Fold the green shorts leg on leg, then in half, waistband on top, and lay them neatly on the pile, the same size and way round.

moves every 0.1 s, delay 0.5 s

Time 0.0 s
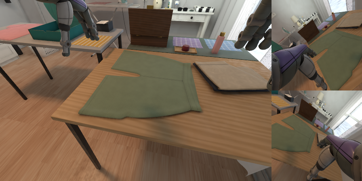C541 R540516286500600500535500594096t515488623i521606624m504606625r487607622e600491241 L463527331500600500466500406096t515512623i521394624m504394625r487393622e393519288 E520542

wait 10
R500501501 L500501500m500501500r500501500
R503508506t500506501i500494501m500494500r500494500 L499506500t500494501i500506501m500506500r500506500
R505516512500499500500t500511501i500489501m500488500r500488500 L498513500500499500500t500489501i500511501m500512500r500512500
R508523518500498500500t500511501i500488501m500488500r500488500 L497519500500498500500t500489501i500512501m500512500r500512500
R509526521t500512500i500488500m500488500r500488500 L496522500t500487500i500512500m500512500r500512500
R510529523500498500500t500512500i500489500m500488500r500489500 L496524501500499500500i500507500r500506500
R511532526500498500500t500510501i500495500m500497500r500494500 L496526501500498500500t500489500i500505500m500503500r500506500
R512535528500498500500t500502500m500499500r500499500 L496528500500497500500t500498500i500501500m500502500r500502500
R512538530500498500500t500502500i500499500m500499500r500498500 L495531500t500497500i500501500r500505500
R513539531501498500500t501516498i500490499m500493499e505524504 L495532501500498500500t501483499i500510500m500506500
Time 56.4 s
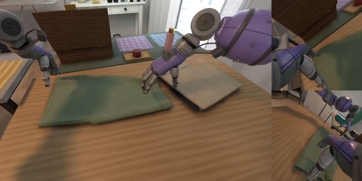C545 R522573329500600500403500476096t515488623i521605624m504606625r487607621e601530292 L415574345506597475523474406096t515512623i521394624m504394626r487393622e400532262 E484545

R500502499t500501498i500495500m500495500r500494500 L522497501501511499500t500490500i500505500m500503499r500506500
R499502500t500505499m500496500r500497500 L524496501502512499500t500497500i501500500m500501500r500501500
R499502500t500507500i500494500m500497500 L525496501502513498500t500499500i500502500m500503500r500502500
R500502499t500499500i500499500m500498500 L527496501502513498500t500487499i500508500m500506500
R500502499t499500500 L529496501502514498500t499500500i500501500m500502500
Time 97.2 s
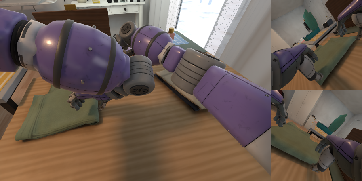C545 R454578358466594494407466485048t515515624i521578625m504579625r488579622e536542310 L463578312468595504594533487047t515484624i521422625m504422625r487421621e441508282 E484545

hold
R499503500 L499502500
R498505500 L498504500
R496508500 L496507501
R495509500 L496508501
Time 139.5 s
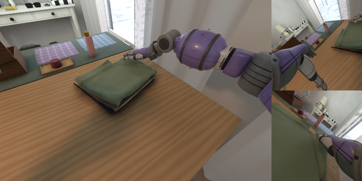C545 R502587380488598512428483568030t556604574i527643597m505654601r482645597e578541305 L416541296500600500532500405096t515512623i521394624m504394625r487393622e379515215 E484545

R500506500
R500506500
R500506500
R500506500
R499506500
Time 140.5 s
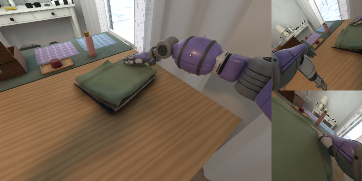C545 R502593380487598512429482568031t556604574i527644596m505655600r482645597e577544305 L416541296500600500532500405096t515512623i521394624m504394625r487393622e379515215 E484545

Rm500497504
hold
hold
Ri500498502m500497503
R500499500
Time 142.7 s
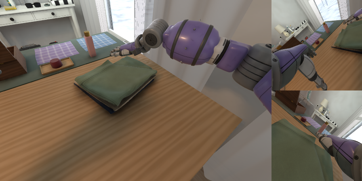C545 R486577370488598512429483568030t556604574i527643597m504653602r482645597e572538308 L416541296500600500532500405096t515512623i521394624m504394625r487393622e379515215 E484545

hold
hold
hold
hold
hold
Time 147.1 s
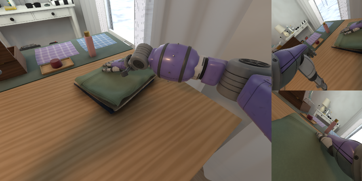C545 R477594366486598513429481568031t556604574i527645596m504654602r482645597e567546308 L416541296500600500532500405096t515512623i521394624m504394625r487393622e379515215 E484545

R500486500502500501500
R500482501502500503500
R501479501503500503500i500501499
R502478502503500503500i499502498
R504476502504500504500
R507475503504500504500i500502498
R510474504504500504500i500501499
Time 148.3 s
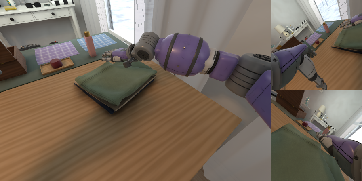C545 R479578367479596521431471566030t556604574i527643597m504653602r482645597e573542307 L416541296500600500532500405096t515512623i521394624m504394625r487393622e379515215 E484545

R520481506503500503500
R520482505
R519483504
R518484504
R517486503
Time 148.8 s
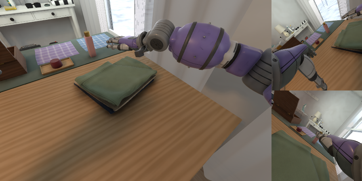C545 R487566371471592527433460563030t556604574i527643597m504653602r482645597e582538304 L416541296500600500532500405096t515512623i521394624m504394625r487393622e379515215 E484545

R514489503
R510493502
hold
hold
hold
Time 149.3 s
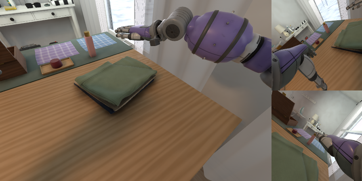C545 R496557373469591529434458562030t556604574i527643597m504653602r482645597e588534301 L416541296500600500532500405096t515512623i521394624m504394625r487393622e379515215 E484545

hold
hold
hold
hold
hold
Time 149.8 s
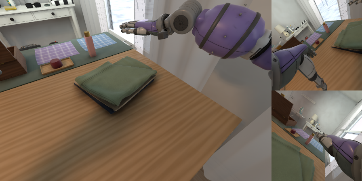C545 R500554374469591529434458562030t556604574i527643597m504653602r482645597e589534300 L416541296500600500532500405096t515512623i521394624m504394625r487393622e379515215 E484545

hold
hold
hold
hold
hold
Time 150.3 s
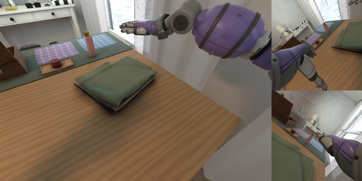C545 R500554374469591529434458562030t556604574i527643597m504653602r482645597e589534300 L416541296500600500532500405096t515512623i521394624m504394625r487393622e379515215 E484545

hold
hold
hold
hold
hold
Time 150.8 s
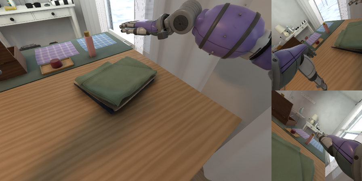C545 R500554374469591529434458562030t556604574i527643597m504653602r482645597e589534300 L416541296500600500532500405096t515512623i521394624m504394625r487393622e379515215 E484545

done
